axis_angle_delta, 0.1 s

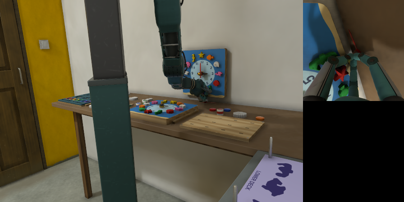R 391 518 27, 54 49 -69, -83 19 -52, 0, tips 0 -7 152, 7 4 153, -7 4 153. Base. Camera -71 -733 325, 11 97 -22, 99 -13 -6

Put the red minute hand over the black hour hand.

position: 0.3 -0.2 -0.3; rotation: -0.11 0.96 0.27 0.7; gripper: 0.0; thumb: 0.0 0.4 -0.2; index: -0.5 -0.3 -0.3; middle: 0.6 -0.4 -0.4
base: 0.0 0.0 0.0
